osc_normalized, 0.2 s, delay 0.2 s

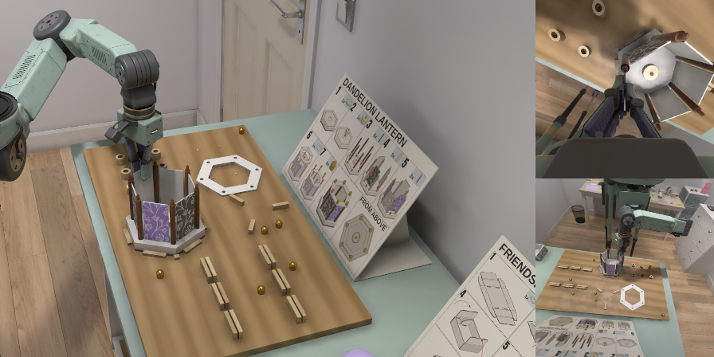R 494 -133 149, 0 0 -100, 22 -98 0, 1. Base. Camera -122 -1272 1054, 53 62 -58, 78 -62 5

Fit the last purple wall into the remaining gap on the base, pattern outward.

[0.001, 0.000, -0.051, 0.000, 0.000, 0.000, 1.00, 0.000, 0.000, 0.000]
